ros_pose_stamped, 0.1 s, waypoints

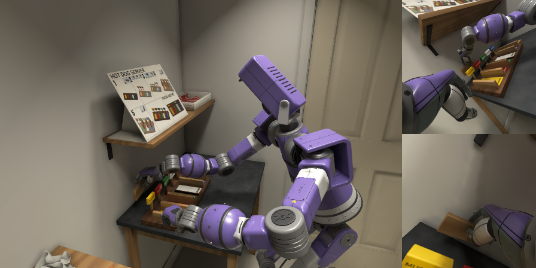R 697 -215 120, 27 -16 -95, 80 -50 32, 0, tips 17 58 115, 23 83 126, 5 41 64, -10 38 58. L 553 100 127, 16 -30 -94, -46 82 -35, 28, tips 14 -25 125, 21 -68 125, 4 -68 125, -13 -69 122. Base. Camera 523 907 792, -9 -94 -34, -99 11 -2
right_pose: {position: {x: 0.6973, y: -0.2152, z: 0.1201}, orientation: {x: 0.863, y: 0.478, z: 0.081, w: 0.140}}
right_gripper: {position: 0.0000}
right_thumb: {thumb_x: 0.0172, thumb_y: 0.0584, thumb_z: 0.1148}
right_index: {index_x: 0.0234, index_y: 0.0827, index_z: 0.1262}
right_middle: {middle_x: 0.0050, middle_y: 0.0405, middle_z: 0.0639}
right_ring: {ring_x: -0.0096, ring_y: 0.0380, ring_z: 0.0583}
left_pose: {position: {x: 0.5525, y: 0.1003, z: 0.1272}, orientation: {x: -0.248, y: 0.953, z: -0.171, w: 0.042}}
left_gripper: {position: 0.0282}
left_thumb: {thumb_x: 0.0144, thumb_y: -0.0249, thumb_z: 0.1249}
left_index: {index_x: 0.0208, index_y: -0.0681, index_z: 0.1255}
left_middle: {middle_x: 0.0038, middle_y: -0.0682, middle_z: 0.1254}
left_ring: {ring_x: -0.0127, ring_y: -0.0689, ring_z: 0.1220}
base: {forward: 0.0000, left: 0.0000, turn_left: 0.000}

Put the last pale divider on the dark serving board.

right_pose: {position: {x: 0.6942, y: -0.2151, z: 0.1284}, orientation: {x: 0.864, y: 0.469, z: 0.090, w: 0.160}}
right_gripper: {position: 0.0002}
right_thumb: {thumb_x: 0.0184, thumb_y: 0.0640, thumb_z: 0.1113}
right_index: {index_x: 0.0228, index_y: 0.0774, index_z: 0.1259}
right_middle: {middle_x: 0.0051, middle_y: 0.0404, middle_z: 0.0641}
right_ring: {ring_x: -0.0096, ring_y: 0.0380, ring_z: 0.0582}
left_pose: {position: {x: 0.5524, y: 0.0999, z: 0.1269}, orientation: {x: -0.248, y: 0.953, z: -0.171, w: 0.042}}
left_gripper: {position: 0.0290}
left_thumb: {thumb_x: 0.0144, thumb_y: -0.0250, thumb_z: 0.1249}
left_index: {index_x: 0.0207, index_y: -0.0682, index_z: 0.1255}
left_middle: {middle_x: 0.0038, middle_y: -0.0683, middle_z: 0.1254}
base: {forward: 0.0000, left: -0.0001, turn_left: 0.000}
